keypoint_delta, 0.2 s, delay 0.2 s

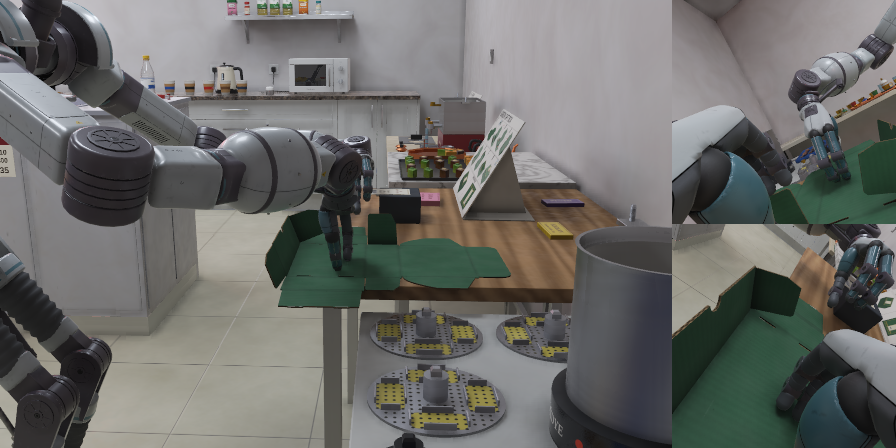R 2 419 1363, 6 100 0, 13 -1 99, 43, tips 20 26 152, 29 90 154, 6 88 154. L 53 353 1620, 1 73 -68, -12 68 72, 43, tips 21 -26 153, 30 -90 155, 6 -90 155. Base. Camera 492, 0 25 97, 100 1 0

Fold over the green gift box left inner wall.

R500518498501499517497499487t501507499i500498500m500500500 L414525568521499496523488494t500500500i500500500m500500500 B500500500
